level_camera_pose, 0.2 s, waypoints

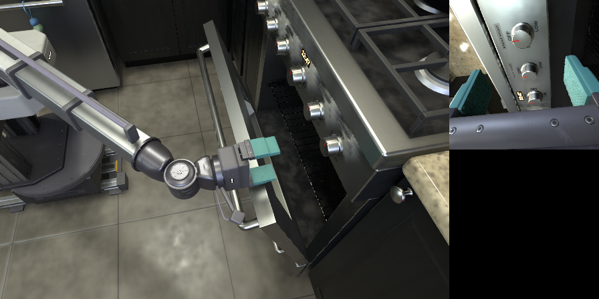R 94 522 335, 98 -7 21, 7 100 2, 94. Base. Camera 1304, 0 82 57, 100 0 0
R524630334598493521507600502094 B500500500

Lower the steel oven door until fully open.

R529632335598496521504600501094
